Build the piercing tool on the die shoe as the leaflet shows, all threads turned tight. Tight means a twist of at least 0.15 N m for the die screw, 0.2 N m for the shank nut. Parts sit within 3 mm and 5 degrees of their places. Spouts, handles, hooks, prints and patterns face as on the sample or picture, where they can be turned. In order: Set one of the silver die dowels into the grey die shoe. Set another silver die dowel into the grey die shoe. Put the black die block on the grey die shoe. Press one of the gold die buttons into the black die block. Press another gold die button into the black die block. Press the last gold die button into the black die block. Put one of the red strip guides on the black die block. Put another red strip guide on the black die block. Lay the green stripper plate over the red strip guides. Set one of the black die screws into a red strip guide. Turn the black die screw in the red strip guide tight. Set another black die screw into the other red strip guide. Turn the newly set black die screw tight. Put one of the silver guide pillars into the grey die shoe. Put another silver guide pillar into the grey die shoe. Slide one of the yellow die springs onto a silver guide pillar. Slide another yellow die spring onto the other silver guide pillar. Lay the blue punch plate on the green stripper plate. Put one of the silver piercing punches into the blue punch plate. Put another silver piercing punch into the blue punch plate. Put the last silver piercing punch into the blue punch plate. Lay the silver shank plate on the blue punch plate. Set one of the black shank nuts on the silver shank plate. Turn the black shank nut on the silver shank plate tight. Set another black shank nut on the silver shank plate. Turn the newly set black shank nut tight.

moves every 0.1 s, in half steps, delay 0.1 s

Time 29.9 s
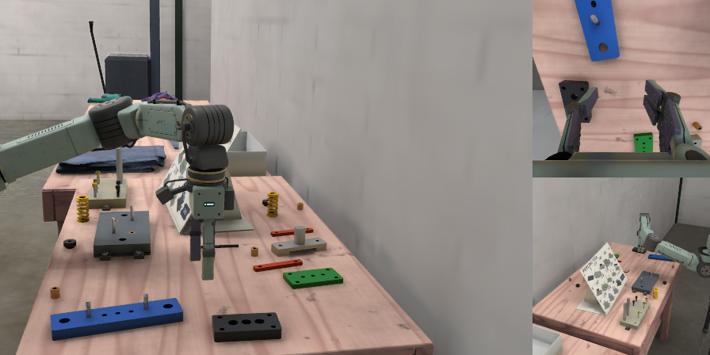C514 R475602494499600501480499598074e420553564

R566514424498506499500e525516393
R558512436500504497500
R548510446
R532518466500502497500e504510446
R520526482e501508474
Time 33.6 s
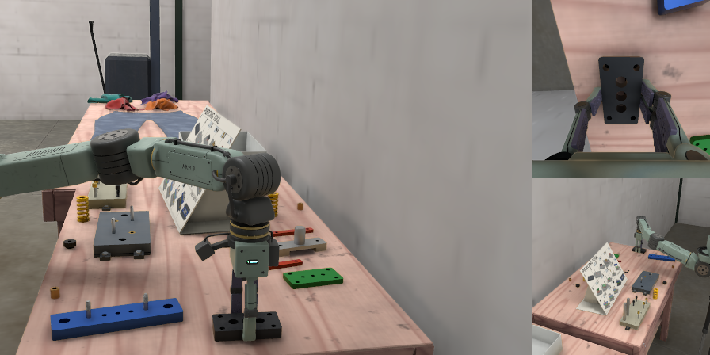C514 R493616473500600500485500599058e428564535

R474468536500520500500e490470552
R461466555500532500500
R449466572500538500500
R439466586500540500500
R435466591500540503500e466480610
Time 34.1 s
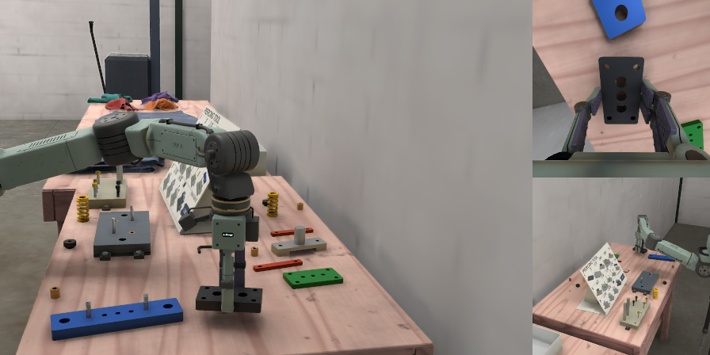C514 R484609486501600500509500600058e425558551

R434460593500542503500e456476606
R432456592500542503500e451478600
R432456592502542501500e444480595
R434458593500542500500e441486593
R435458591499540502500e439492586
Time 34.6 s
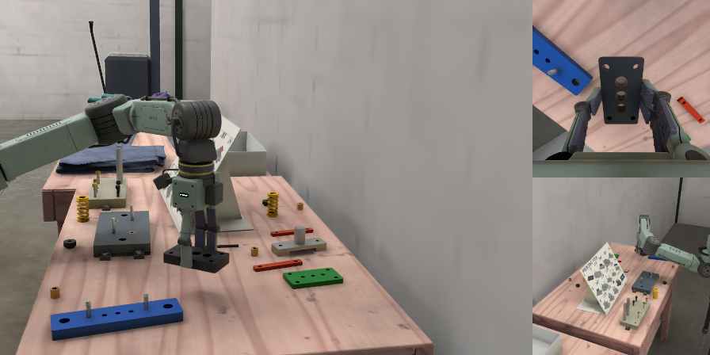C514 R469601507501600500541500591058e414553578

R434460593500540503500e434496583
R435462591502540501500e434502576
R433466594502542501500e429508575
R435470591500540503500e428514569
R434476593500540503500e421514566
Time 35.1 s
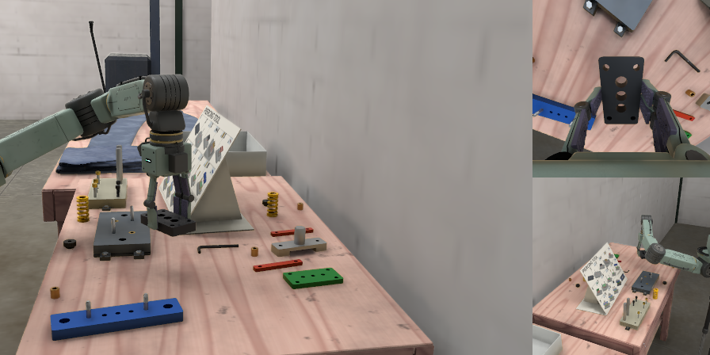C514 R452593531501600500571499570058e396553600

R435480591500540500500e405494560
R433486594500542500500e398494557
R432490592500542503500e394492549
R434500593500540503500e393504544
R433506594502536501500e383500537
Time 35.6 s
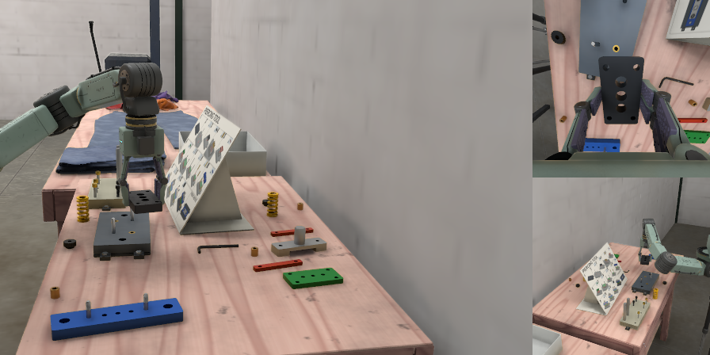C514 R433590557500600500593500537058e373554615

R439508586500528500500e393508529
R447508575500518500500e401498518
R461514555e424494507
R474522536e450500504
R487524518e477510505
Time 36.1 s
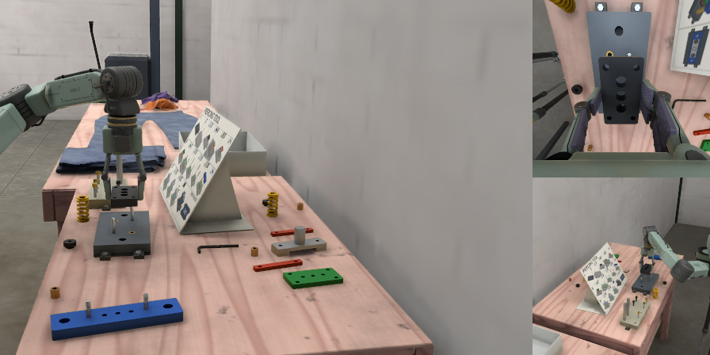C514 R420594576500600500598500520058e346555622

R495518507e492510504
R499510502e499506502
R500504500e500502500
hold
hold
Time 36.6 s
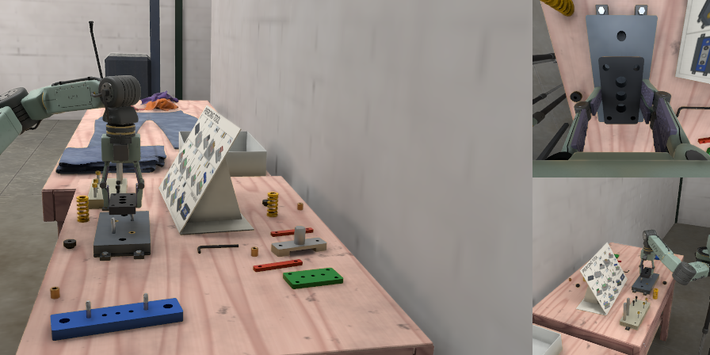C514 R419599577500600500598500520058e343557623

hold
R498496499
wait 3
R500496500
R499502502
R497506500500498500500
R497506500
R498506499
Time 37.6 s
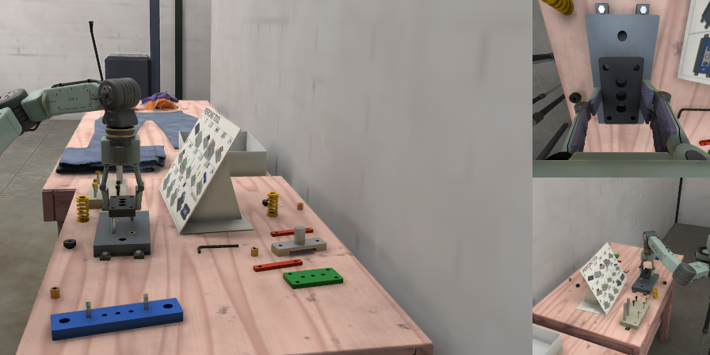C514 R419600578500600500598500521058e343558623

R500506500
R500506500
R500506500
R500512500
R500516500
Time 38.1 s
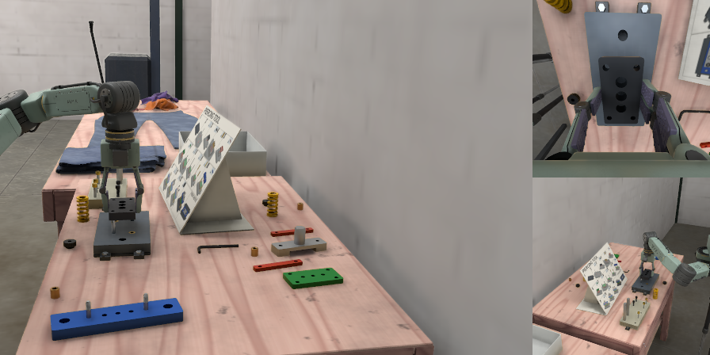C514 R419602577501600500598499521058e343558623

R500492500
hold
hold
R499486502
hold
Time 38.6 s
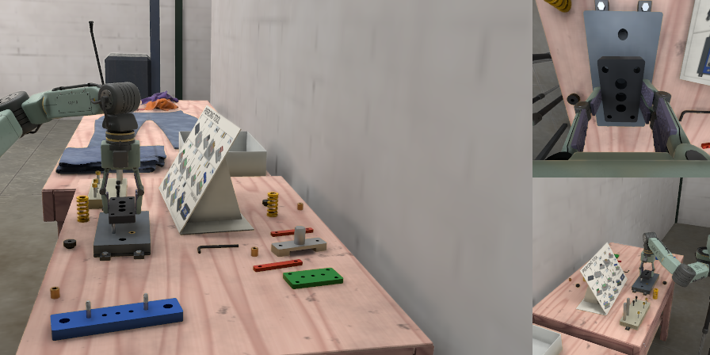C514 R419602577500600500598500521058e343559623

hold
R499498502500500500510
hold
hold
hold
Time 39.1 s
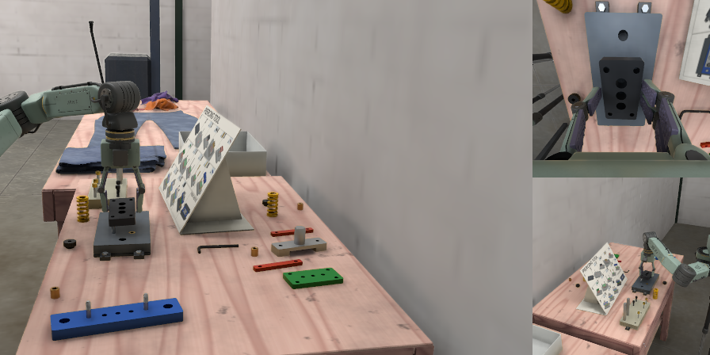C514 R418601578500600500598500521067e343559624

R500498500
R500490500
R500482500
R500474500
R499474504500500500460
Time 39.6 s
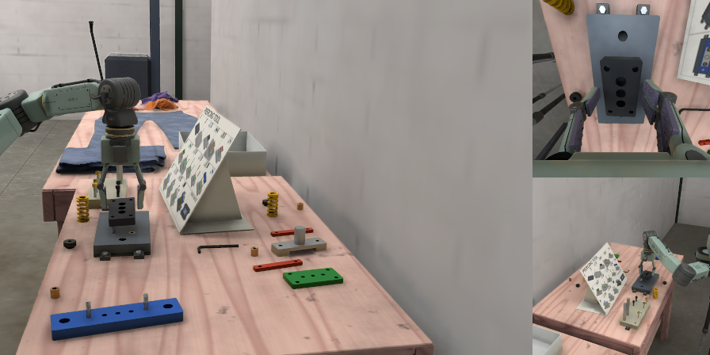C514 R418599578500600500598500521068e343558623

R498480513500500500460
R495492524500500500460e486498500
R493498537500500500460e474494499
R493500537500500500460e469484495
R495500531500500500460e473480493
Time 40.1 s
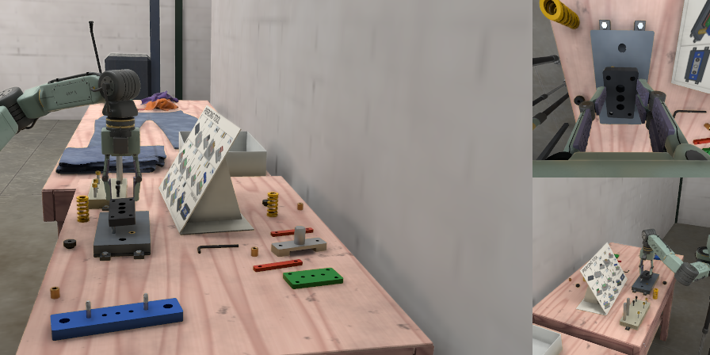C514 R418596583500600500598500521044e340557623

R497500518500500500460e483482493
hold
R499504502
R500510500
R500516500
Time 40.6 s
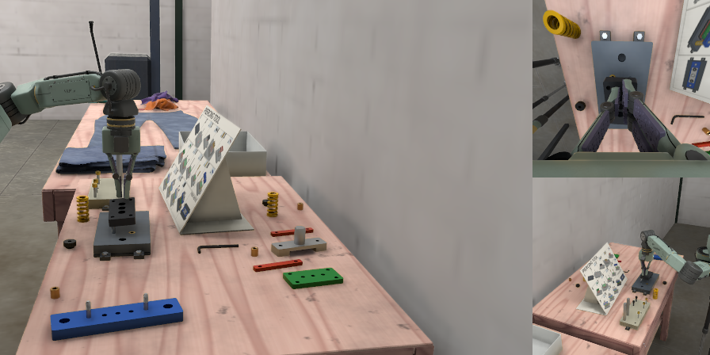C514 R417596587500600499598500521000e336554622

R500516500
R500516500
R500518500
R500526500
R503532500
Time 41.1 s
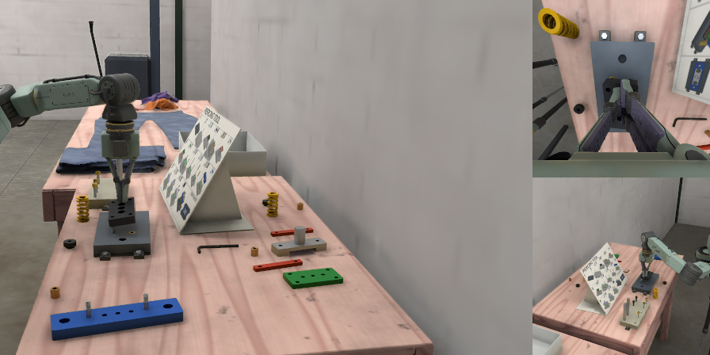C514 R417598587501600500598499521000e335555622

R503538500
R503544500
R504550501496500502500
R506556499
R506562499e500526507
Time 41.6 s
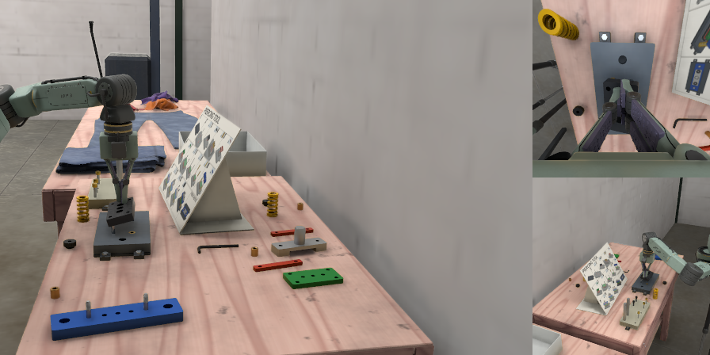C514 R416599587502600503598498521000e335556623

R506506502499500502510
R505506503499500502505
hold
hold
hold
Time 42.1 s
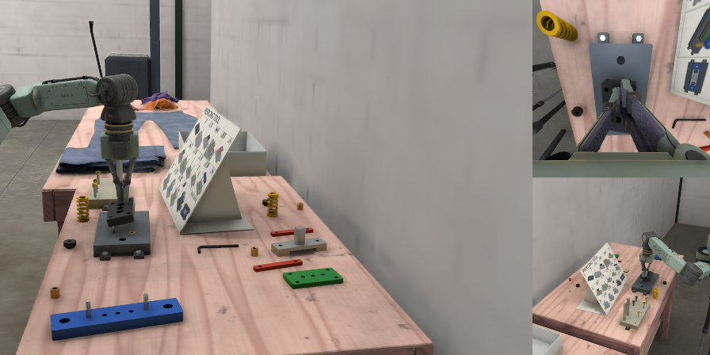C514 R417599587502600504598497520000e335555622

R503500500
R501492498498500499540
R501490488501500496540
R497492476504502491540
R498496462507502483540
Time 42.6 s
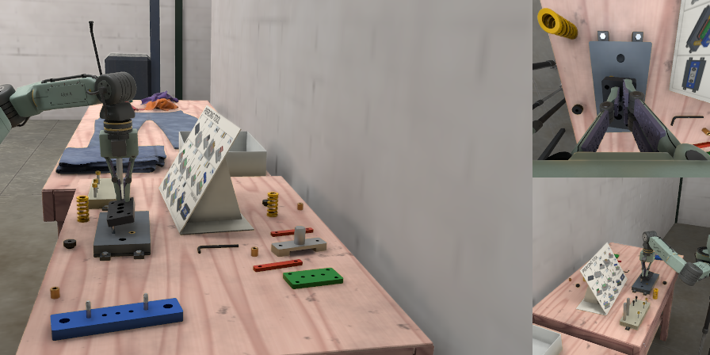C514 R417597586504600503598495520009e335555622

R498500454509502477540e482494497
R496504460506502482540e485494497
R497506473504502488540
R499506487501502496540
R501502496500500500532
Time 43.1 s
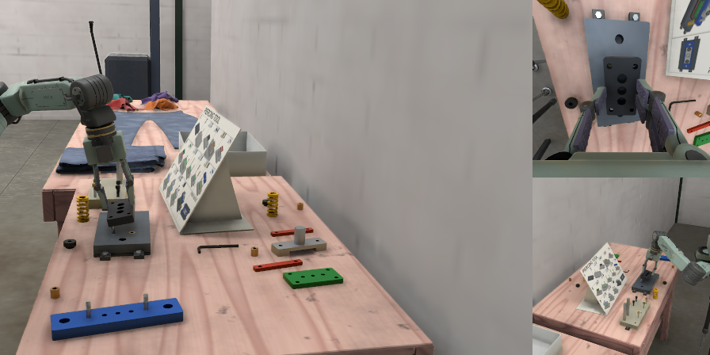C514 R416598577518598509597481518048e332554622

R501500498500500500500
R500500500
hold
hold
hold
R503508502503500502492
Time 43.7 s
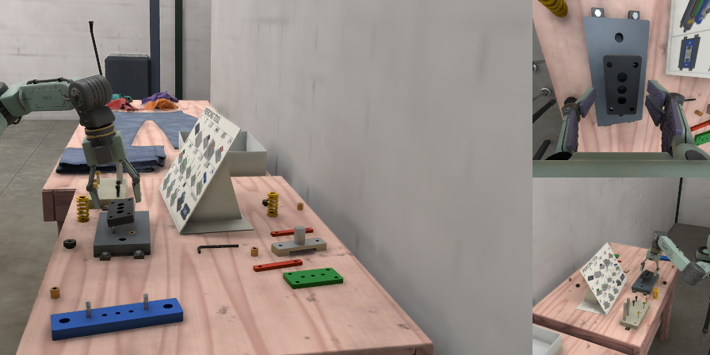C514 R416598576519598509596480517080e332554622

R508514503504500505500
R506518502
R502518501502500501500
R502518501
R503518502
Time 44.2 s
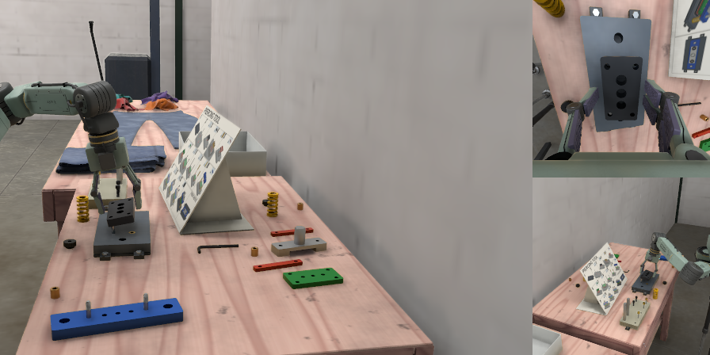C514 R417601577516598511597482517072e334554622

R502514501
hold
hold
R500500500500500500480
hold
